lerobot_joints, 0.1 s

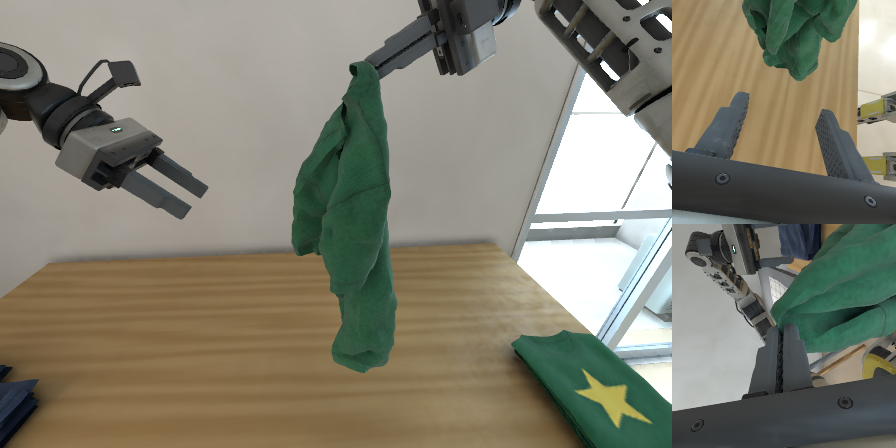R joints 104 29 -57 56 -46 97 -137, 487 -88 557, -14 86 -50, 8 -49 -87, 2. L joints 94 46 -69 76 128 -87 -54, 507 161 398, -1 -74 -67, -100 1 0, 59. Torso joints 448. Base. Head -5 28. Camera 131 -8 549, 88 -8 -47, -9 -100 0
{"right_j1.pos": 104.4, "right_j2.pos": 28.5, "right_j3.pos": -56.9, "right_j4.pos": 56.3, "right_j5.pos": -46.4, "right_j6.pos": 96.7, "right_j7.pos": -137.2, "right_grip.pos": 2, "left_j1.pos": 94.2, "left_j2.pos": 46.5, "left_j3.pos": -69.4, "left_j4.pos": 75.5, "left_j5.pos": 127.7, "left_j6.pos": -86.9, "left_j7.pos": -53.8, "left_grip.pos": 54, "t1.pos": 447.7, "forward.pos": 0.0, "left.pos": 0.0, "turn_left.pos": 0.0, "pan.pos": -5.0, "tilt.pos": 28.0}

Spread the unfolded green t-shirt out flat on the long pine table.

{"right_j1.pos": 104.4, "right_j2.pos": 28.4, "right_j3.pos": -56.9, "right_j4.pos": 56.1, "right_j5.pos": -46.4, "right_j6.pos": 96.8, "right_j7.pos": -137.3, "right_grip.pos": 1, "left_j1.pos": 91.4, "left_j2.pos": 45.6, "left_j3.pos": -68.9, "left_j4.pos": 75.8, "left_j5.pos": 128.1, "left_j6.pos": -83.7, "left_j7.pos": -54.6, "left_grip.pos": 54, "t1.pos": 447.6, "forward.pos": -0.1, "left.pos": 0.0, "turn_left.pos": 0.0, "pan.pos": -5.0, "tilt.pos": 28.0}
